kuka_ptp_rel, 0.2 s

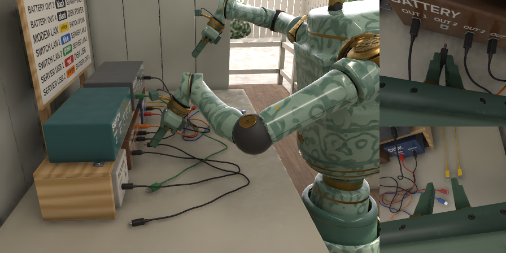R joints 143 89 -116 128 103 -87 66, 480 -394 1046, 60 1 -80, 1 -100 -1, 31. L joints 73 15 -70 90 63 -105 99, 617 43 866, 57 1 -82, 1 -100 0, 11. Torso joints 258. Base. Camera 508 1023 1324, 0 -92 -39, -100 1 -2

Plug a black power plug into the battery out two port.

R: PTP_REL {A1 -0.02, A2 -0.03, A3 -0.02, A4 -0.05, A5 -0.02, A6 0.05, A7 -0.03}
L: PTP_REL {A1 -0.02, A2 -0.03, A3 0.03, A4 -0.07, A5 -0.03, A6 0.03, A7 -0.06}
L: GRIP(0.0)
